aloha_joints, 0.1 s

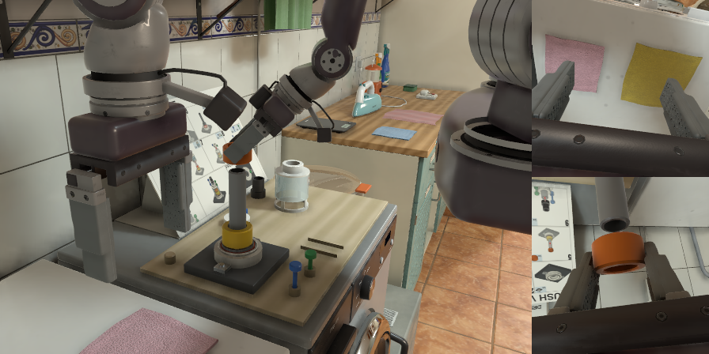R joints -22 26 34 109 -1 -34 0, 492 -11 1098, 65 27 -71, -39 92 0, 50. L joints 31 18 26 105 0 32 -31, 364 374 1131, 0 0 -100, 0 100 0, 94. Torso joints 903. Base. Camera 86 666 1339, 43 -83 -35, -89 -46 2
[0.547, 0.309, 0.458, 1.825, 0.001, 0.551, -0.548, 1.00, -0.387, 0.459, 0.587, 1.911, -0.010, -0.593, -0.001, 0.53, 0.903, 0.000, 0.000, 0.000]

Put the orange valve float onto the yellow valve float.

[0.547, 0.309, 0.458, 1.825, 0.001, 0.551, -0.548, 1.00, -0.387, 0.499, 0.605, 1.886, -0.009, -0.626, -0.002, 0.42, 0.903, 0.000, 0.000, 0.000]
